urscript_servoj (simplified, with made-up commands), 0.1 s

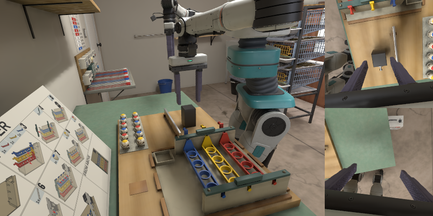R joints 94 28 -78 101 -84 103 -106, 430 -95 247, 0 0 -100, 0 -100 0, 128. L joints 96 74 -101 131 -92 85 -14, 335 296 131, 0 0 -100, 94 33 0, 66. Torso joints 385. Base. Camera 323 987 396, 15 -91 -39, -99 -13 -7
right: servoj([1.6433, 0.4904, -1.3551, 1.7649, -1.4575, 1.8026, -1.8470])
right: rq_move(0)
left: servoj([1.6726, 1.2935, -1.7587, 2.2815, -1.6073, 1.4850, -0.2453])
left: rq_move(124)
set_torso([0.385])
set_base([0.000, 0.000, 0.0000])

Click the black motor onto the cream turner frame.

left: servoj([1.6169, 1.2907, -1.7854, 2.2700, -1.6697, 1.4319, -0.2484])
set_base([0.000, 0.000, -0.0002])
